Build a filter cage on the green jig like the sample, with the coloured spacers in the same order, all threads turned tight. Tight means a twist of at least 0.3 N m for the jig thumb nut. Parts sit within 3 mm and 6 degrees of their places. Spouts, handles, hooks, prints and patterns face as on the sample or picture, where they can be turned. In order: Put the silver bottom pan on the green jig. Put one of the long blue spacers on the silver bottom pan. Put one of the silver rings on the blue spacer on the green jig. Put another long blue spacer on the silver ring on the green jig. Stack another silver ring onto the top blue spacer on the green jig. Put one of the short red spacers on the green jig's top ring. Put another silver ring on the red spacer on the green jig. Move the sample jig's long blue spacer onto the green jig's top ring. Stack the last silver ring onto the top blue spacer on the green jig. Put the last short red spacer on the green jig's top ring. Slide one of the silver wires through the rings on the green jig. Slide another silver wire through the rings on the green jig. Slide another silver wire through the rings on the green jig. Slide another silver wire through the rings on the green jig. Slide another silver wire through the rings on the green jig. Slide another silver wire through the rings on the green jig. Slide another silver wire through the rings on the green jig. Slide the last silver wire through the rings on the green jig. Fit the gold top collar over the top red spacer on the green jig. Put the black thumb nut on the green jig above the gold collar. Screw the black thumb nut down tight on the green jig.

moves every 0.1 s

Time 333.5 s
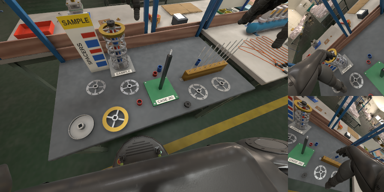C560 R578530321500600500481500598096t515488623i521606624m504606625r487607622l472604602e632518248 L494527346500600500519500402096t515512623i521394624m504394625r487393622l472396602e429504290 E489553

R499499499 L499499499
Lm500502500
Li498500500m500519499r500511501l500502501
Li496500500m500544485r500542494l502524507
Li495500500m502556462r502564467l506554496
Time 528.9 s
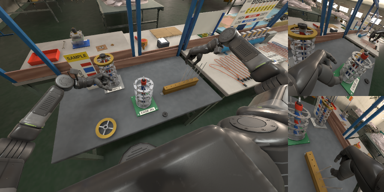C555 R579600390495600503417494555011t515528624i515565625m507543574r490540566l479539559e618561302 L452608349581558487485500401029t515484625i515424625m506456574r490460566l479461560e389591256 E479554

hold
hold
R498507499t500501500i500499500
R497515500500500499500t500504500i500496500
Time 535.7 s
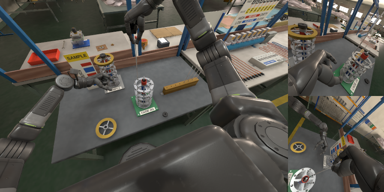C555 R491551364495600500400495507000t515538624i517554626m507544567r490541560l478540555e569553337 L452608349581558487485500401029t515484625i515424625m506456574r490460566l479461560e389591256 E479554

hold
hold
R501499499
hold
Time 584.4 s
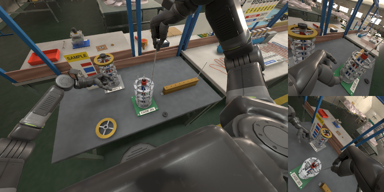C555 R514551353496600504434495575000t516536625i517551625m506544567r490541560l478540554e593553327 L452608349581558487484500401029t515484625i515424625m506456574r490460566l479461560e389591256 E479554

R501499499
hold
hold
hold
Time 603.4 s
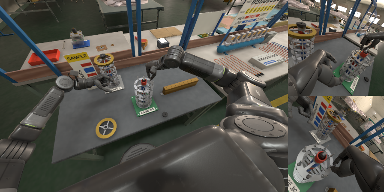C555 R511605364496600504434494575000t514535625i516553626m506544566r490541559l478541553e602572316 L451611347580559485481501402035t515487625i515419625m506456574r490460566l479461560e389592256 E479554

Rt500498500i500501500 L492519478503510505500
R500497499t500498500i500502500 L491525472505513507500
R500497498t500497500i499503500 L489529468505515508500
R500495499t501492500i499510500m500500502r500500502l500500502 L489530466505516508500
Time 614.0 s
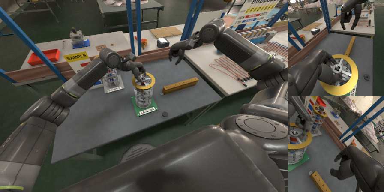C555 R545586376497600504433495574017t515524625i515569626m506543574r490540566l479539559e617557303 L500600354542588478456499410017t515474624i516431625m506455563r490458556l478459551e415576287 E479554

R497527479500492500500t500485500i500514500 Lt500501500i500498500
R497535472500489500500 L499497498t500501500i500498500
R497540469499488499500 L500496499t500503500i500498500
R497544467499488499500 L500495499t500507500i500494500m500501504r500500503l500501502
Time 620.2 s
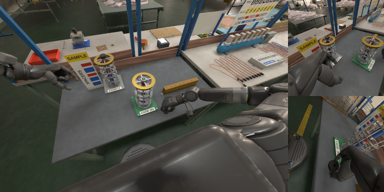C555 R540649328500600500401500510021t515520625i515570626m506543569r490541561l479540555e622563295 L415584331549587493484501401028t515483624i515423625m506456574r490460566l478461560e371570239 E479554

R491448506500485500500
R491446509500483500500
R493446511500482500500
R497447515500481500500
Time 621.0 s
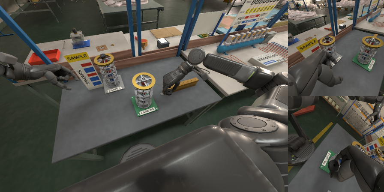C555 R538611339499600500406499466021t515520625i515570626m506543569r490541561l479540555e619561302 L415584331549587493484501401028t515483624i515423625m506456574r490460566l478461560e371570239 E479554

R486457518500486499500e475509531
R473461514500488499500
R463464511500490500500
R457467508500492500500
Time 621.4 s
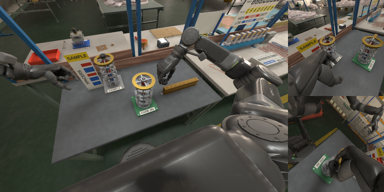C555 R527593346499600500414500449021t515520625i515570626m506543569r490541561l479540555e607564315 L415584331549587492484500401028t515483624i515423625m506456574r490460566l478461560e371570239 E479554

R455469508500493500500
R457474508500491499500
R459480508500489500500
R464490509500487500500
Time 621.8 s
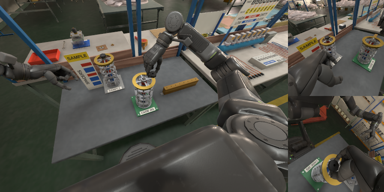C555 R510584350500600500421500438021t515520625i515570626m506543569r490541561l479540555e589565328 L415584331549587492484500401028t515483624i515423625m506456574r490460566l478461560e371570239 E479554

R470499510500485500500
R477506510501485500500
R483509508501487500500
R490508505500492500500 L501499499
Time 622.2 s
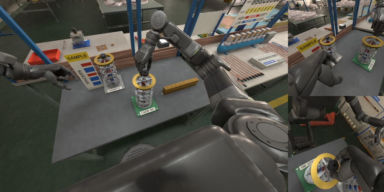C555 R502587353500600500435500424021t515520625i515570626m506543569r490541561l479540555e575565334 L415584330550587492484501401028t515483624i515423625m506456574r490460566l478461560e371570239 E479554

R495505502500495500500
hold
hold
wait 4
R502499499
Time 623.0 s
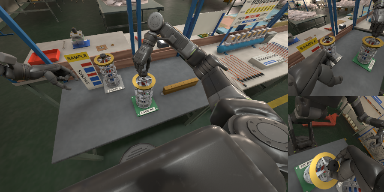C555 R501588354500600500437500423021t515520625i515570626m506543569r490541561l479540555e572565334 L415584330550587492484500401028t515483624i515423625m506456574r490460566l478461560e371570239 E479554

hold
hold
hold
Rt501508499i501492498m500500499
R500501499500500501500t501513498i501487497m500501498r499500499l500500499
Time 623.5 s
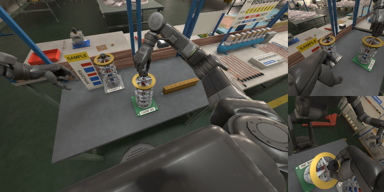C555 R501588354500600500437500423021t515520625i515570626m506543569r490541561l479540555e572565334 L415584330550587492484501401028t515483624i515423625m506456574r490460566l478461560e371570239 E479554

R499504498t502519496i502481495m500500497r499501497l500501498
R499505498m500500497
R500505498t502520496m500500497r500501497l501501498
R500505499i503482495r500501497l500501498
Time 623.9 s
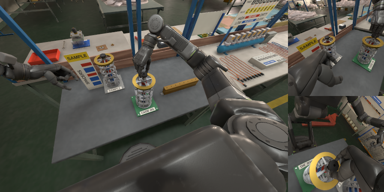C555 R500590354500600500437500423020t515521625i514568626m507544565r490542559l478541553e572567334 L415584330550587492484501401028t515483624i515423625m506456574r490460566l478461560e371570239 E479554

R501506499m500501498
R501505499
R501497499
hold
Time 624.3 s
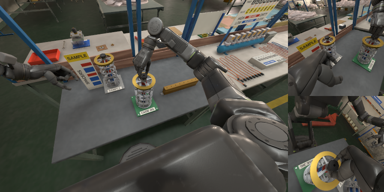C555 R501592353500600500437500423020t516521625i515569626m506545564r490543556l478542552e573568334 L415584330550587492484500401028t515483624i515423625m506456574r490460566l478461560e371570239 E479554

R500495499
hold
hold
Rt501519495m500500499r500501499l500500499
hold
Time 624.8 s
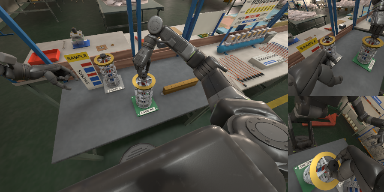C555 R500591354500600500437500423020t516521625i515569626m506545563r490543556l478542552e572567334 L415584330550587492484500401028t515483624i515423625m506456574r490460566l478461560e371570239 E479554

R501500499
R501501499
R501502499
hold
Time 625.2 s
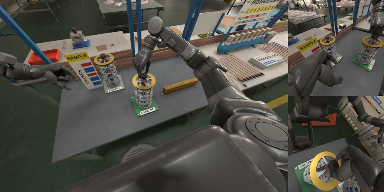C555 R501592354500600500437500423020t515521625i515569626m507545563r490543556l478542551e573567334 L415584330550587492484501401028t515483624i515423625m506456574r490460566l478461560e371570239 E479554

R500502499
hold
R501502499
R501502499
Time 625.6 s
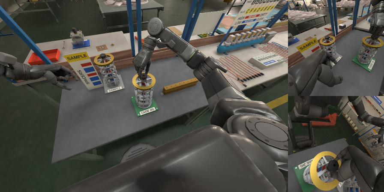C555 R500592354500600500437500423020t515521625i515569626m507545563r490543556l478542551e573568334 L415584330550587492484501401028t515483624i515423625m506456574r490460566l478461560e371570239 E479554

hold
R500501499
R500501499
R500501498
R500502499
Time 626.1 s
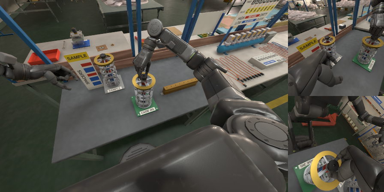C555 R500593354499600500437500423021t515521625i515568625m507545563r490543556l478542551e573568333 L415584331550587493484501401028t515483624i515423625m506456574r490460566l478461560e371570239 E479554

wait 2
R500501499t500519496l501500500
R500499498
hold
R500499499
R500498500
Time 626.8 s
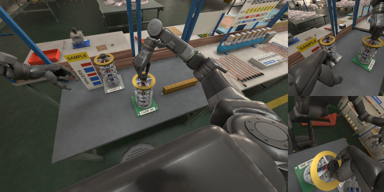C555 R500593354500600500437500423021t515521625i515568625m507545563r490543556l478542551e573568333 L415584331550587492484500401028t515483624i515423625m506456574r490460566l478461560e371570239 E479554

R500499499
R500500499
R500501499
hold
R500502499
R500501500
R501500500
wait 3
R501501499
R501502499
hold
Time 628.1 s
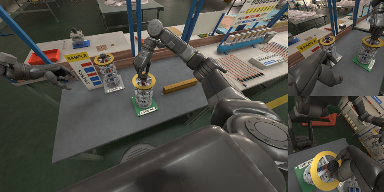C555 R501593354499600500437500423021t515521625i515568625m507545563r490543556l478542551e573569334 L415584331550587492484501401028t515483624i515423625m506456574r490460566l478461560e371570239 E479554

R502500499
hold
R502499498
R502498498
R501499498
R501498498
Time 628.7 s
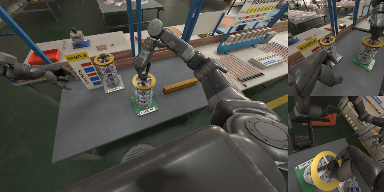C555 R501593353500600500437500423021t515521625i515568625m507545563r490543556l478542551e573568333 L415584330550587492484500401028t515483624i515423625m506456574r490460566l478461560e371570239 E479554

R500497497
R500498498
R501499499
R501501499
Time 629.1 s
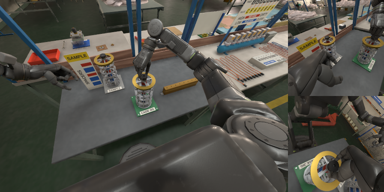C555 R501593353500600500437500423021t514520625i515568625m507545563r490543556l478542551e573569333 L415584330550587492484501401028t515483624i515423625m506456574r490460566l478461560e371570238 E479554

R501502499
R501503499
hold
R501503500
hold
R501502500
R501501499
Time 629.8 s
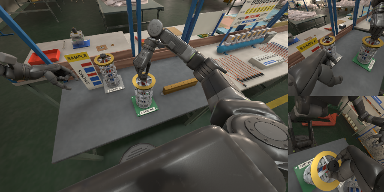C555 R501594354499600500437500423021t514520625i515568625m507545563r490543556l478542551e573569334 L415584331550587493484501401028t515483624i515423625m506456574r490460566l478461560e371570239 E479554

R500500499
R498499500
hold
R499499500
R500498500
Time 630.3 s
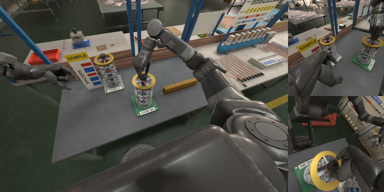C555 R500593354500600500437500423021t515520625i515568625m507545563r490543556l478542551e572569334 L415584331550587492484501401028t515483624i515423625m506456574r490460566l478461560e371570239 E479554

R500499500
R500500500
R500501500
R501502499
R500502500
hold
R499500502
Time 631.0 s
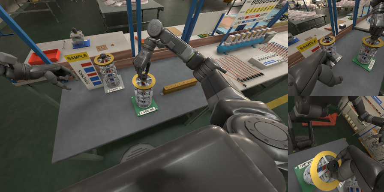C555 R500593354500600500437500423021t515520625i515568625m507545563r490543556l478542551e572569334 L415584331550587493484501401028t515483624i515423625m506456574r490460566l478461560e371570239 E479554

R501500500
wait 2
R501501500
R501502500
hold
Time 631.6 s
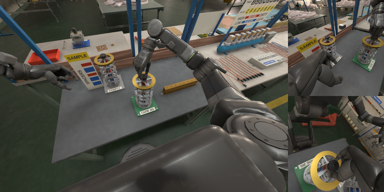C555 R501593354499600500437500423021t515521625i515568625m507545563r490543556l478542551e572569334 L415584331550587493484501401028t515483624i515423625m506456574r490460566l478461560e371570239 E479554

R502500501
R502500502
R502499503
R502498501
R502499499
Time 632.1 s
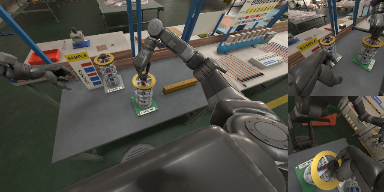C555 R501593354500600500437500423020t515522625i515569626m507545563r490543556l478542551e572569334 L415584331550587493484501401028t515483624i515423625m506456574r490460566l478461560e371570239 E479554

R502500498
R502501499
R502502499
R501502499
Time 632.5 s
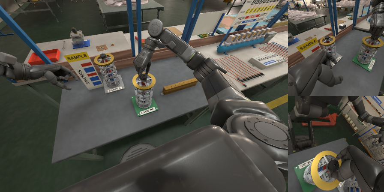C555 R501593354499600500437500423020t514522624i515569626m507545563r490543556l478542551e573569333 L415584331550587493484501401028t515483624i515423625m506456574r490460566l478461560e371570239 E479554

R502502500
R503500499
hold
R502500499
R502499498
R503499498
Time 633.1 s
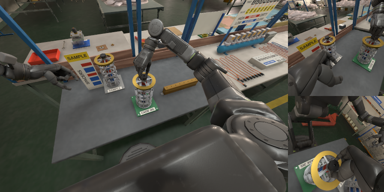C555 R501593354499600500437500423020t514522624i515569626m507545563r490543556l478542551e573569333 L415584331550586492484501401028t515483624i515423625m506456574r490460566l478461560e371570239 E479554

hold
R502500499
R501501499
R501502499
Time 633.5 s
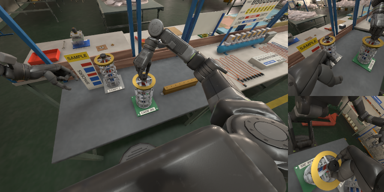C555 R501593353499600500437500423020t514522624i515569626m507545563r490543556l478542551e573569333 L415584330550587493484501401028t515483624i515423625m506456574r490460566l478461560e371570239 E479554

R502502499
R502501498
R502500497
R501499498
R500500499t503519496
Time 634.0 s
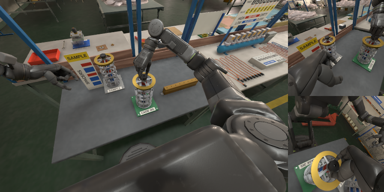C555 R501593353499600500437500423020t513521624i514569626m507545563r490543556l478542551e573569333 L415584330550586492484500401028t515483624i515423625m506456574r490460566l478461560e371570238 E479554

hold
R501501499
R501502499
hold
R500500497
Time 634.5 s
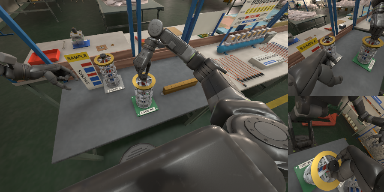C555 R501593354499600500437500423020t514521625i515569626m507545563r490543556l478542551e573569333 L415584330550587493484501401028t515483624i515423625m506456574r490460566l478461560e371570239 E479554

R499500496
hold
R499499497
R500499498
R500500499
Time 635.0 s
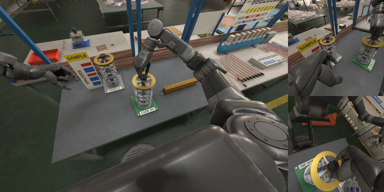C555 R501593353500600500436500423021t514520625i515568625m507545563r490543556l478542551e573569333 L415584330550587492484500401028t515483624i515423625m506456574r490460566l478461560e371570238 E479554

hold
R500501499
hold
R499501498
R498500498t503520495
R498499498
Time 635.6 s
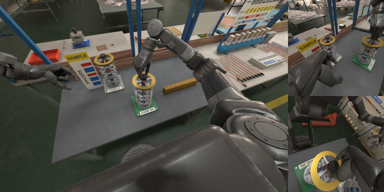C555 R500593353500600500437500423021t515520625i515567625m507545563r490543556l478542551e572569333 L415584331550587492484500401028t515483624i515423625m506456574r490460566l478461560e371570239 E479554

R500500499
hold
R500501499
hold
R500502499
R499501499
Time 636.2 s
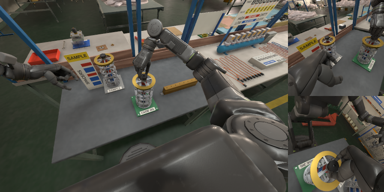C555 R500594353500600500437500423021t515520625i515567625m507545563r490543556l478542551e572569333 L415584331550587493484501401028t515483624i515423625m506456574r490460566l478461560e371570239 E479554

R498500500
R499500499
R500500499
hold
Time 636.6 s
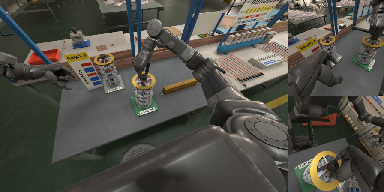C555 R500593354500600500437500423021t516520625i515567625m507545563r490543556l478542551e572569333 L415584331550587492484500401028t515483624i515423625m506456574r490460566l478461560e371570239 E479554

R500501499
R500502499
R499501500
R499500500
hold
R500500500
hold
R501501499
hold
R500500501
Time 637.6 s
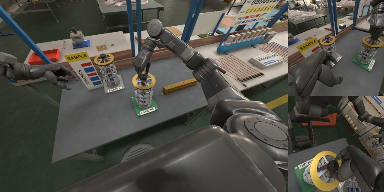C555 R500594354500600500437500423021t516520624i515567625m507545563r490543556l478542551e572569334 L415584331550587492484501401028t515483624i515423625m506456574r490460566l478461560e371570239 E479554

R499499502
hold
R499498502
R501498501
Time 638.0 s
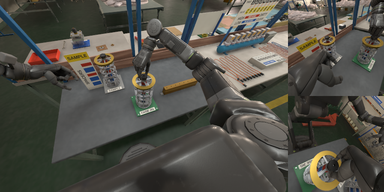C555 R500593354500600500437500422021t517521624i515568626m507545563r490543556l478542551e571569334 L415584331550587493484501401028t515483624i515423625m506456574r490460566l478461560e371570239 E479554

R501499500
R501500500t499520495
R501501500
R501502500
hold
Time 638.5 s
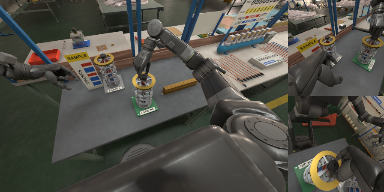C555 R500594354499600500437499423020t516521624i515568625m507545563r490543556l478542551e572569334 L415584331550587493484501401028t515483624i515423625m506456574r490460566l478461560e371570239 E479554

R500501502
R501500503
R501499501
R502500500
R501501500
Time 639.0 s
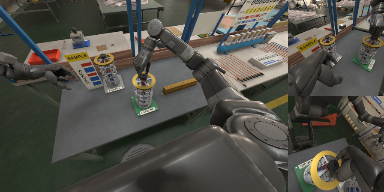C555 R501593354500600500437499422020t516522624i515569626m507545563r490543556l478542551e572569334 L415584331550587493484501401028t515483624i515423625m506456574r490460566l478461560e371570239 E479554

R501501500
R501502500
R501501501
R502500501t499518496
R502500500
hold
R502501500
hold
R502502500
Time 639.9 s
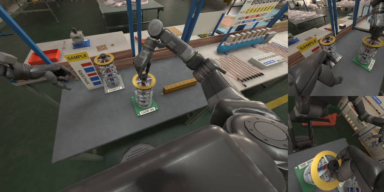C555 R501594354499600500437499423020t515522624i515569626m507545563r490543556l478542551e572569334 L415584331550587493484501401028t515483624i515423625m506456574r490460566l478461560e371570239 E479554

R503501501
R502500500
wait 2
R502501500
R501502499
R502502500
R503500500
hold
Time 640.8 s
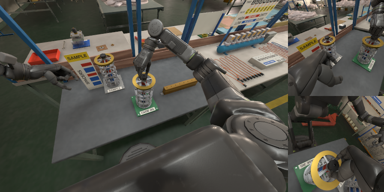C555 R501594354499600500437499423020t515522624i515569626m507545563r490543556l478542551e573569333 L415584331550587493484501401028t515483624i515423625m506456574r490460566l478461560e371570239 E479554

hold
R502501499
R502502499
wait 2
R503501499
R504500499
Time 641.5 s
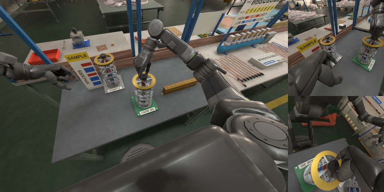C555 R501594354499600500437499423020t514522624i515569626m507545563r490543556l478542551e573569333 L415584331550587493484501401028t515483624i515423625m506456574r490460566l478461560e371570239 E479554

R505500499
R503499498
R501499498
R501500499
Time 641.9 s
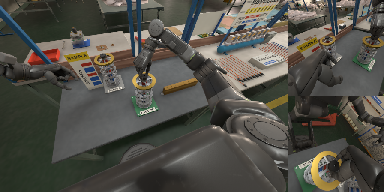C555 R501593353499600500437499423020t513522624i514569626m507545563r490543556l478542551e573569333 L415584330550586492484501401028t515483624i515423625m506456574r490460566l478461560e371570239 E479554

R501501499
R502502499
hold
R502502498
R503501498t503518496i503481494
hold
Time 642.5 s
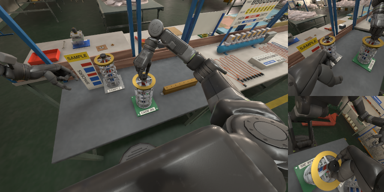C555 R501594353499600500437499423020t513521624i514569625m507545563r490543556l478542551e573570333 L415584330550586492484500401028t515483624i515423625m506456574r490460566l478461560e371570239 E479554

hold
hold
R501499499500500500500
hold
hold
hold
R501499499t504519496i503482495
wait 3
